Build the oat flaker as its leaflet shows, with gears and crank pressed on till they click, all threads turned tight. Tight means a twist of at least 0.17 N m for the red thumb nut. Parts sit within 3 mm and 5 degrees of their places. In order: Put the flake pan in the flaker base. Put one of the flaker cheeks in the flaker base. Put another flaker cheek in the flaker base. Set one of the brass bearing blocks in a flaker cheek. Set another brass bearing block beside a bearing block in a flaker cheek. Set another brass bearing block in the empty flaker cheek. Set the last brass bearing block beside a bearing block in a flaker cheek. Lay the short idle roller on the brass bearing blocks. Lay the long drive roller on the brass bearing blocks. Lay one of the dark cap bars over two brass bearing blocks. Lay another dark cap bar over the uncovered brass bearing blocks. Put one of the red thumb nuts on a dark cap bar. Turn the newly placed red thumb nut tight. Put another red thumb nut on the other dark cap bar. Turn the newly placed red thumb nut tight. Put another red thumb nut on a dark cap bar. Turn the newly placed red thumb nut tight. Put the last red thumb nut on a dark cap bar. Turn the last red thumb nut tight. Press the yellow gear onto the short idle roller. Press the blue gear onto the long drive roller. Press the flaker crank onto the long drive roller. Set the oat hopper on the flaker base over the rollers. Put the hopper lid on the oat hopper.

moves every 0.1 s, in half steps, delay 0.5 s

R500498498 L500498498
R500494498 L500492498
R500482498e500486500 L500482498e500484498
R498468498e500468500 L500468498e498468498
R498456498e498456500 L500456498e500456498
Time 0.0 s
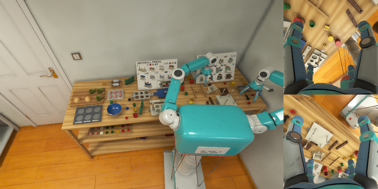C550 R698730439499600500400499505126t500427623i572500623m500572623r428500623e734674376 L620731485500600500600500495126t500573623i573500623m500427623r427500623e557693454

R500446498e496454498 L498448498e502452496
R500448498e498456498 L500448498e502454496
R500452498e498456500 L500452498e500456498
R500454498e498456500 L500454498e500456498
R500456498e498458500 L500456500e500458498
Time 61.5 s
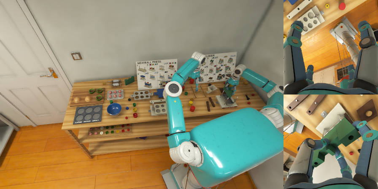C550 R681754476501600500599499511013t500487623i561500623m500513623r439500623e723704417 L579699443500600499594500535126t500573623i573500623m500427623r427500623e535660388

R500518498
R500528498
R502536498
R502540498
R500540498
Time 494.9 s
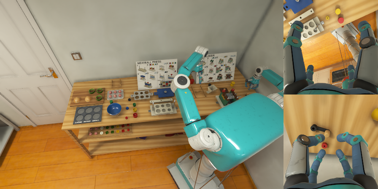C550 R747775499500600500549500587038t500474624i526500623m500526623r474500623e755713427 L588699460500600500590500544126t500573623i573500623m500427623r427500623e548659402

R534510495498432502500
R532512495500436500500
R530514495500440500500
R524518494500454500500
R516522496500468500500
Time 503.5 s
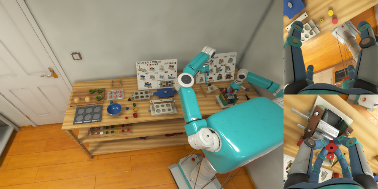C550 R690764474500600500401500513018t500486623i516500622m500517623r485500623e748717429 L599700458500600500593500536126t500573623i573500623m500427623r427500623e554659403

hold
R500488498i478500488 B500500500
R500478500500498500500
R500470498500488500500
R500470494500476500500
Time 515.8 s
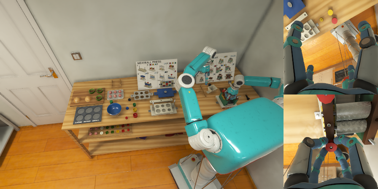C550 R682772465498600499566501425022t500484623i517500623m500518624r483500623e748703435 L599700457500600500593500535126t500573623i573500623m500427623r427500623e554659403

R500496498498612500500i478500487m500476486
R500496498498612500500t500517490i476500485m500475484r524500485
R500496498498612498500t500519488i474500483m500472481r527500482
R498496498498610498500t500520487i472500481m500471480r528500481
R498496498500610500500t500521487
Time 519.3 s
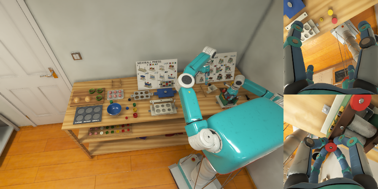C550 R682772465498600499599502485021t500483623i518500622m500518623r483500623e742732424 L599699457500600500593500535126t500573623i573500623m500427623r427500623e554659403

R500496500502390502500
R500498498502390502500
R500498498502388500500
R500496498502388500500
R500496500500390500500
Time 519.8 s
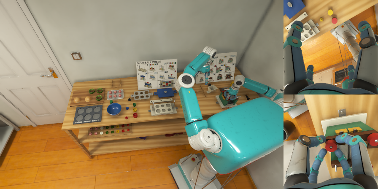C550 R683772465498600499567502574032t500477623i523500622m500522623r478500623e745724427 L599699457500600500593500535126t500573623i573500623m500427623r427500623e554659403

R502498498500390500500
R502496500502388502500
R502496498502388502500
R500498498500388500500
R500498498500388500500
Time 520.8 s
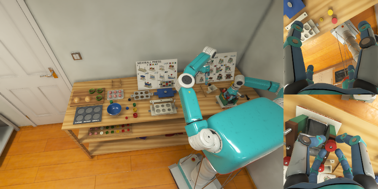C550 R683772465498600499402498521032t500477623i522500622m500522623r478500623e748712432 L599699457499600500593500535126t500573623i573500623m500427623r427500623e554659403

R500496500502390500500
R500496498502388502500
R500498498500388502500
R502498498502390500500
R502498498502390500500
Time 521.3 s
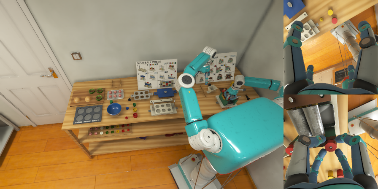C550 R683772465498600499433498426032t500477623i522500622m500522623r478500623e748707433 L599699457500600500593500535126t500573623i573500623m500427623r427500623e554659403

R500496500502388500500
R500496500502396500500
R500496498500436500500
R500498498500476500500
hold
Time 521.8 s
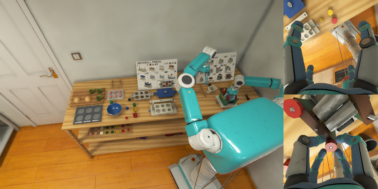C550 R683772465498600499530500405032t500477623i522500622m500522623r478500623e748704434 L599699457500600500593500535126t500573623i573500623m500427623r427500623e554659403

hold
Rt500504500i497500500m500496500r503500500
Rr504500500
R500496498500502500500t500504500m500495500r504500500
R502496498500504500500t500504500i497500501m500495500r504500500
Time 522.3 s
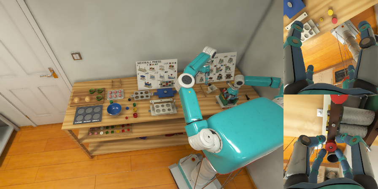C550 R683772465498600499585501448032t500477623i522500622m500522623r478500623e747702435 L599699457500600500593500535126t500573623i573500623m500427623r427500623e554659403

R500498498500512502500t500504500i497500501m500495500r504500500
R500498498500528500500t500504500i496500500m500500499r502500500
R500498498500562500500t500499500i495500500m500501499r499500500
R500498500498594500500t500504498i494500497m500493497r506500497
R502498498498608500500t500511494i483500491m500480491r517500491
R502498496498612500500t500517491i476500485m500473486r525500486
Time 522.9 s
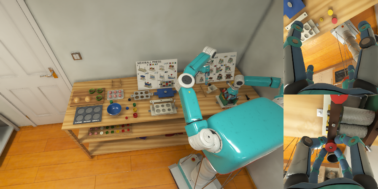C550 R683772465498600499585501447024t500482623i520500623m500519623r481500623e748702435 L599699457500600500593500535126t500573623i573500623m500427623r427500623e554659403

R500496498500614498500t500515492i479500487m500477487r522500487
R500496498500614498500r521500488
R500496498500612500500
R500496498498612500500i480500488
R500496498498614500500
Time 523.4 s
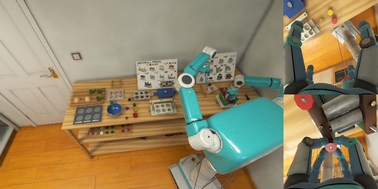C550 R683772465498600499535500406019t500484622i516500623m500517623r483500622e748704434 L599700457500600500593500535126t500573623i573500623m500427623r427500623e554659403

R500496498500614500500
R500496498500612500500
R500496498498612500500
R500496498498614498500
R500498498498614498500
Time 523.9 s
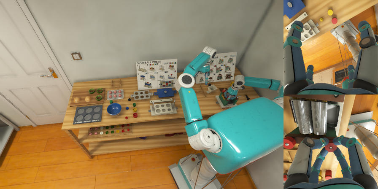C550 R683772465498600499435498424018t500485622i515500622m500516623r484500622e748707433 L599699457499600500593500535126t500573623i573500623m500427623r427500623e554659403

R500498500498612500500
R500498500500612500500i478500487m500476485r522500487
R500498500500614498500t500516491i477500486m500475484r523500486
R500498500498614500500t500518489i474500483m500472482r526500484
R500498500498614500500t500520487i472500481m500470479r528500481
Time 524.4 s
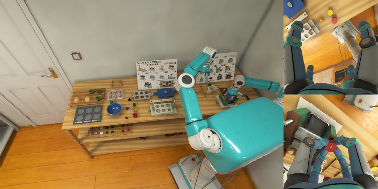C550 R683772465498600499402498520018t500485622i515500622m500516623r484500622e748712431 L599699457499600500593500535126t500573623i573500623m500427623r427500623e554659403

R500498498500612500500
R500498498500612498500e496518494
R502496498498614498500
R502496498498614500500
R502498498500612500500
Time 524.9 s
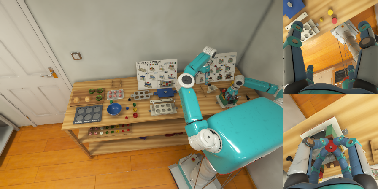C550 R683772465498600499469500595017t500485622i515500622m500516622r485500622e747718429 L599699457500600500593500535126t500573623i573500623m500427623r427500623e554659403

R502498498500612500500
R502496498498614498500
R502496498498614498500
R502498496498604500500
R502496496500566500500
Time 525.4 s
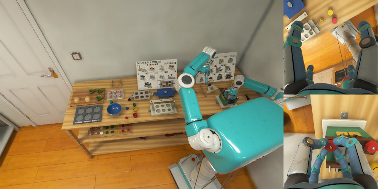C550 R682772465498600499568502573017t500485622i515500622m500516622r485500622e745724427 L599700457500600500593500535126t500573623i573500623m500427623r427500623e554659403

hold
hold
hold
Rt500515491i478499487m501476485r522499487
R502498496500496500500t500505497i492500496m500491496r508500496
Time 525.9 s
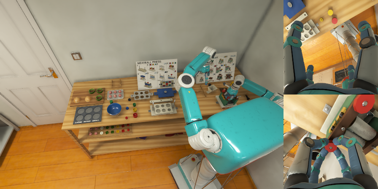C550 R682772465498600499598502478017t500485622i515500622m500516622r485500622e742733424 L599700457500600500593500535126t500573623i573500623m500427623r427500623e554659403

R502498496500482500500t500499500i501500500m500501500r499500500
R502496496500460500500t500498500i502500500m500502500r498500500
R502498496500428502500t500497500i503500500m500503500r497500500
R502498498500402502500t500497500i503500500m500504500r496500500
R500498498502390502500t500497500i503500500
R500496498502388502500t500498499i502500499
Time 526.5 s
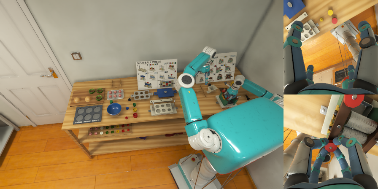C550 R683772465498600499595502470018t500484622i516500622m500516623r484500622e741733423 L599700457500600500593500535126t500573623i573500623m500427623r427500623e554659403

R500496500502388500500t500499500i502500500m500502500
R500496500502388500500t500499500i502500500m500502500r498500500
R500496498500388502500t500498501
R500498498500388502500r498500501
R500498500502388502500i501500501
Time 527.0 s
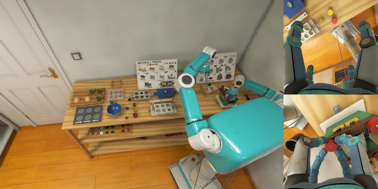C550 R683772465498600499588502547028t500480622i520500623m500520623r480500622e744728426 L599699457500600500593500535126t500573623i573500623m500427623r427500623e554659403

R500498500502388500500m500501500
R500496498502388500500
R500496498500388500500
R502496500500390502500
R502498500500390502500
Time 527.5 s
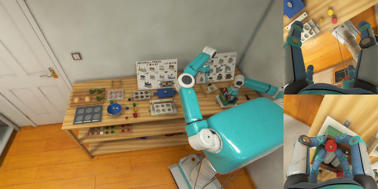C550 R683772465498600499503501600032t500478623i522500623m500522623r477500623e746720429 L599699457500600500593500535126t500573623i573500623m500427623r427500623e554659403

R500498498502388500500
R500496498502388500500
R500496498502388502500
R502498498502388502500
R502498498502388500500
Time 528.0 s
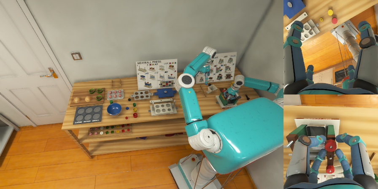C550 R683772465497600499415498553033t500477623i523500624m500523623r477500623e748714431 L599699457500600500593500535126t500573623i573500623m500427623r427500623e554659403

R500496498502388500500
R500496500500388500500
R500498500500388500500
R500498498502388500500
R500496498502388502500
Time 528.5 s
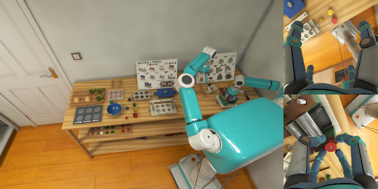C550 R683772465498600499412498452033t500477623i523500624m500523623r477500623e748709432 L599699457500600500593500535126t500573623i573500623m500427623r427500623e554659403

R500496498502388502500
R502498498502388500500
R502498500502388500500
R500498500500396500500
R500496498500436500500
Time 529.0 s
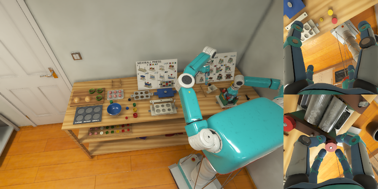C550 R683772465498600499499499400033t500477623i523500624m500523623r477500623e748705434 L599699457500600500593500535126t500573623i573500623m500427623r427500623e554659403

R500496498500478500500
hold
hold
Rt500504500i495500499m500497500r505500499
Ri494500499m500496500r506500499
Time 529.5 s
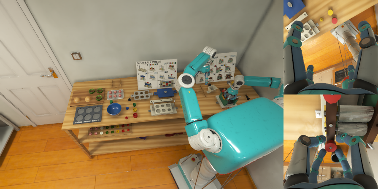C550 R683772465498600499583501444033t500477623i523500624m500523623r477500623e748702435 L599699457500600500593500535126t500573623i573500623m500427623r427500623e554659403

Rt500505500i494500500m500496500r505500500
R502498498500502500500t500505500i495500500m500496500r504500500
R502498498500512500500t500504500i496500500m500496500r499500500
R500498498500528500500t500501500i499500500m500496500
R500498498500562500500t500501499i497500499m500499499r502500499
R502498498500594500500t500509496i486500493m500487494r515500494
R500498498500608500500t500517491i475500485m500477486r525500487
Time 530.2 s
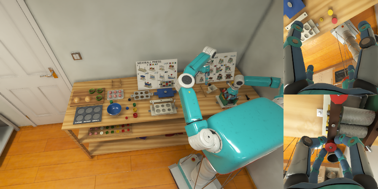C550 R683772465498600499585501447026t500481623i518500623m500520623r481500623e747702435 L599699457500600500593500535126t500573623i573500623m500427623r427500623e554659403

R500498498498612500500i477500487m500479488r522500488
R500496498498614500500t500514492i478500487
R500496498500614500500
R500496498500612498500
R500496498498612500500
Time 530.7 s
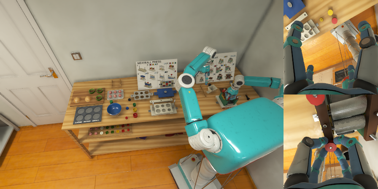C550 R683772465498600499553500415021t500484623i516500623m500518623r482500622e748703434 L599700457500600500593500535126t500573623i573500623m500427623r427500623e554659403

R500496498498614500500
R500496498498614500500t500516491i476500485m500477487r523500486
R498496498500612498500t500514492i479500487m500480489r520500488
R498496498500612498500
R500496500498612500500t500515492i477500486m500479488r522500488
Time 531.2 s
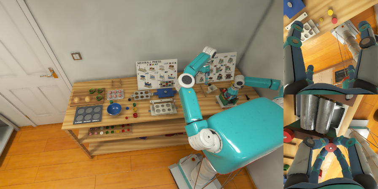C550 R683772465498600499453499412018t500485622i515500623m500516622r484500622e748707433 L599699457500600500593500535126t500573623i573500623m500427623r427500623e554659403

R500498500498612500500t500517490i474500483m500476485r524500485
R500498500500614500500t500519489i472500481m500474483r527500483
R500498500500614500500t500520487i471500479m500473481r528500481
R500498500498612500500e498514496
R500498500498612498500t500517490i474500483m501476485r525500485
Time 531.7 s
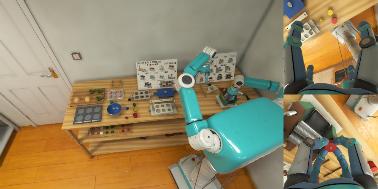C550 R683772465498600499400498499018t500485622i515500623m500516622r484500622e748711432 L599699457499600500593500535126t500573623i573500623m500427623r427500623e554659403

R500496500500614498500t500518489i472500481m501474484r526500483
R502496500500614500500t500517490i474500483m501476485r525500484
R502498498500612500500t500515491i477500486m501480488r521500487
R502498498498612498500t500513492i479500487m501481489r520500488
R502498498498612498500t500516491i476500485m501478487r523500486
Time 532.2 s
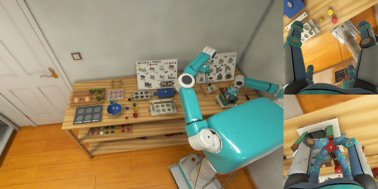C550 R683772465497600499450500586017t500485622i515500622m500516622r485500622e747716430 L599700457499600500593500535126t500573623i573500623m500427623r427500623e554659403

R502498498500612500500t500514492i479500487m501481489r520500488
R502498498500614500500i477500486m501480488r521500487
R502498498498614498500i479500487m501481489r520500488
R502498496498612498500t500516491i476500485m501478487r523500486
R502498496500604498500t500515491i477500486m501480488r522500487
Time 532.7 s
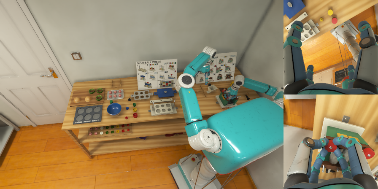C550 R682772465498600499551502586018t500485622i515500622m500516622r484500622e746722428 L599699457500600500593500535126t500573623i573500623m500427623r427500623e554659403

R502498496500566500500t500517490i474500484m501477486r524500485
Rt500519489i472500481m501474484r527500483
Rt500520488i471500480m501473482r528500481
Rm501473482
Rt500515491i477500486m501479488r522500487
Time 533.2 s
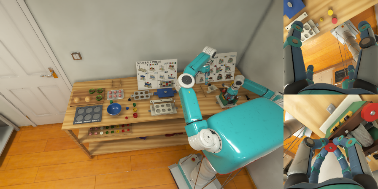C550 R682772465498600499600502497018t500485622i515500622m500516622r484500622e743731425 L599700457500600500593500535126t500573623i573500623m500427623r427500623e554659403

Rt500505498i492500497m500492497r508500497
R502496496500496500500t500499500i501500500m500501500r499500500
R502498496500482500500t500498500i502500500m500502500r498500500
R502498496500462500500t500497500i503500500m500503500r497500500
R502498496500428500500t500496500i503500500m500504500r496500500
R500498498500402500500t500495500i506500500m500505501r495500501e515464515
R500498498500390502500t500495500i506500500
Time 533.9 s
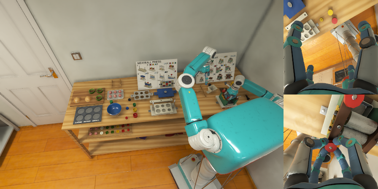C550 R683772465497600500595502468019t500484623i516500623m500516622r484500622e741733423 L599700457500600500593500535126t500573623i573500623m500427623r427500623e554659403

R500496500502388502500t500497500
R500496500502388502500t500499500i502500500
R500496500502388502500m500501500
R500498498500388502500i499500500
R500496498500388500500
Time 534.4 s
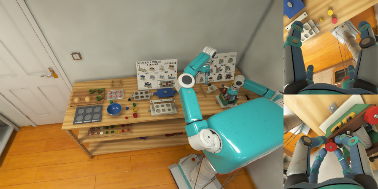C550 R683772465498600499596502528029t500478623i521500623m500521623r479500623e744728425 L599699457500600500594500535126t500573623i573500623m500427623r427500623e554659403

R500496498502390500500
R500496500502390502500
R500498498500388502500
R500498498502388500500
R502498500502388500500
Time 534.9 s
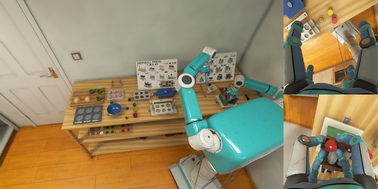C550 R683772465498600499523502597033t500476623i524500623m500523623r477500623e746720428 L599699457500600500593500535126t500573623i573500623m500427623r427500623e554659403

R502496500500388502500
R502496500500388502500
R500498498502388500500
R500498498502388500500
R500496498502388502500
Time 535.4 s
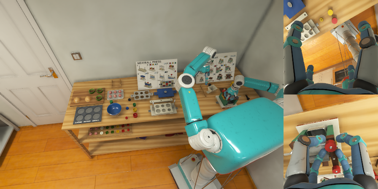C550 R683772465498600500427499569033t500476623i523500623m500523623r477500623e747714431 L599699457500600500593500535126t500573623i573500623m500427623r427500623e554659403

R500496498502388502500
R500498498502388500500
R502498500502388500500
R502496500502388500500
R500496498500390500500
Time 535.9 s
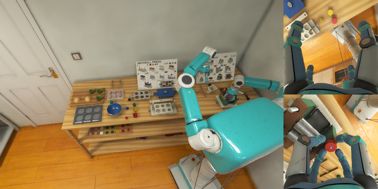C550 R683772465498600499404498471033t500476623i523500623m500523623r477500623e748710432 L599699457500600500593500535126t500573623i573500623m500427623r427500623e554659403

R500498498500388500500
R500498498502388502500
R500496498502388502500
R502496498502388500500
R502498498502396500500
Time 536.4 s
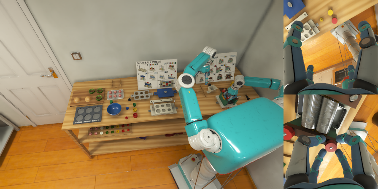C550 R683772465498600499478499402033t500476623i523500623m500523623r477500623e748706434 L599699457500600500593500535126t500573623i573500623m500427623r427500623e554659403

R500498500500436500500
R500498500500478500500
R500498498
hold
R500496498500500500500
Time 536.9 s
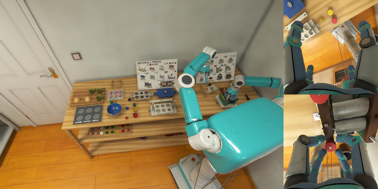C550 R683772465498600499574501432033t500476623i523500623m500523623r477500623e748702435 L599699457500600500593500535126t500573623i573500623m500427623r427500623e554659403

hold
Rt500505500i495500500m500495500r505500500
hold
Ri495500500r505500500
Rt500505500i495500500m500495500r506500500
R502498498500508500500t500505500i495500500m500495500r506500500
R502498498500518500500i495500500m500495500r501500499
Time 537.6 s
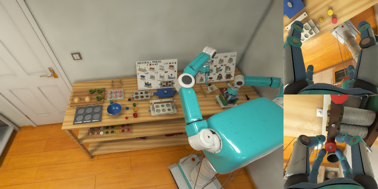C550 R683772465498600499585501448033t500476623i523500623m500523623r477500623e747702435 L599699457500600500593500535126t500573623i573500623m500427623r427500623e554659403

R502498500500542500500t500501499i498500499m500498499r504500498
R502498498500578500500t500509495i486500493m500486493r516500492
R500498498500602500500t500517490i476500485m500476485r527500484
R500498498498610500500t500516491i478500486m500477486r525500485
R500498500498610500500m500478487r523500486
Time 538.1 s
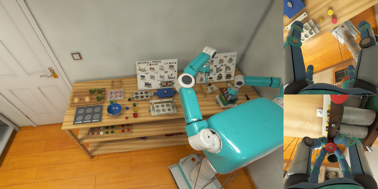C550 R683772465498600499584501446022t500483623i517500624m500518624r483500624e747702435 L599699457500600500593500535126t500573623i573500623m500427623r427500623e554659403

R500496500500610498500
R500496498500610498500
R500496498498610500500t500516491i476500485m500476485r526500484
R500496498498610500500t500514492i479500487m500478487r523500486
R500496498500612500500
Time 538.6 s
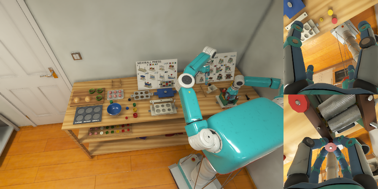C550 R683772465498600499526500403018t500485622i515500623m500516623r484500623e748704434 L599699457500600500593500535126t500573623i573500623m500427623r427500623e554659403

R500496498500610498500
R500498498498610500500
R500498500498610500500
R500496498498610500500
R500496498500610498500
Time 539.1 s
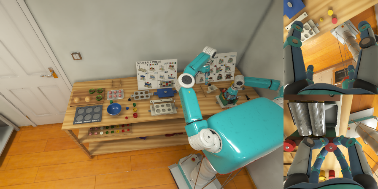C550 R683772465498600499430498428018t500485622i515500623m500516623r484500623e748708433 L599699457499600500593500535126t500573623i573500623m500427623r427500623e554659403

R500498498500610498500
R500498498498612500500
R502496498498612500500
R502496498498610500500
R502498498500610500500
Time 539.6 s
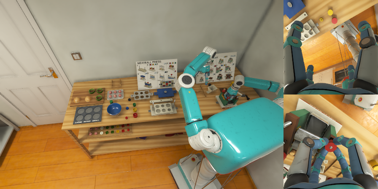C550 R683772465497600499403498523018t500485622i515500623m500516623r484500623e748712431 L599699457500600500593500535126t500573623i573500623m500427623r427500623e554659403

R502498498500610498500e498516494
R502496498498610498500
R502496498498600500500t500516491i475500485m500476485r525500485
R502498498500584500500t500519489i473500482m500473482r528500482
R502498498500566500500t500521487i470500479m500471479r530500479
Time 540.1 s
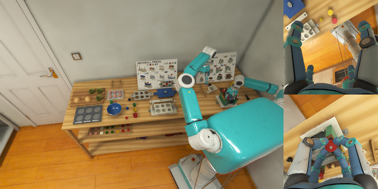C550 R683772465498600499471500596018t500485622i516500623m500516623r484500623e747717430 L599700457500600500593500535126t500573623i573500623m500427623r427500623e554659403

R502496498500552500500
R502496498500536500500
Rm500471480
hold
hold
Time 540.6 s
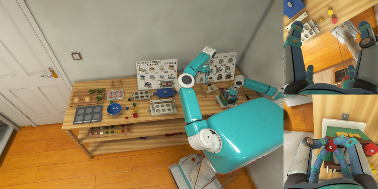C550 R683772465498600499560502580018t500485622i516500623m500516623r484500623e746722428 L599700457500600500593500535126t500573623i573500623m500427623r427500623e554659403

Rt500511495i484500492m500484492r517500492
Rt500499500i499500500m500499500r501500500
Rt500498500i501500500m500501500r499500500
R502498498t500497500i502500500m500502500r498500500
Rt500497499i503500499m500503499r497500499
Rt500493499i507500499m500507499r492500499
Rt500493500i508500499m500508500r492500500
